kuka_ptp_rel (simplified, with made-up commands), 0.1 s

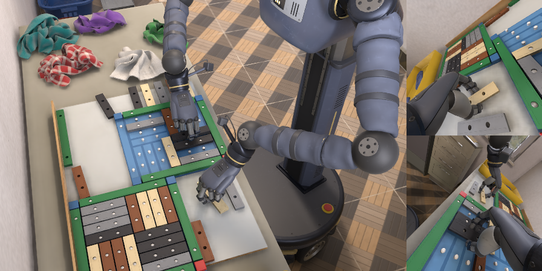R joints 27 40 -62 107 56 -47 -22, 400 -58 780, 2 6 -100, 30 95 7, 27, tips 15 23 124, 24 64 124, 7 66 125, -10 43 56, -22 42 51. L joints 51 46 -94 108 13 -61 86, 471 163 765, -1 0 -100, -100 3 1, 27, tips 15 -26 125, 24 -69 126, 7 -68 125, -10 -40 66, -21 -39 60. Torso joints 736. Base. Camera 909 759 1810, -38 -56 -74, -83 56 0

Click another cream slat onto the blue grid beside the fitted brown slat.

R: PTP_REL {A1 1.09, A2 -0.35, A3 -0.25, A4 0.94, A5 -1.44, A6 -3.20, A7 2.02}
R: GRIP(37.1)
R: SET_thumb({thumb_x 0.0, thumb_y -1.4, thumb_z 0.8})
R: SET_index({index_x 0.0, index_y 3.6, index_z 0.7})
R: SET_middle({middle_x 0.0, middle_y 3.6, middle_z 0.7})
R: SET_ring({ring_x 0.5, ring_y 0.4, ring_z 2.8})
R: SET_little({little_x -0.3, little_y -2.0, little_z 4.0})
L: GRIP(11.0)
L: SET_thumb({thumb_x 0.1, thumb_y -7.6, thumb_z -1.9})
L: SET_index({index_x -1.0, index_y 4.9, index_z -0.9})
L: SET_middle({middle_x 0.0, middle_y 4.3, middle_z -1.0})
L: SET_little({little_x -0.3, little_y -1.0, little_z -1.1})
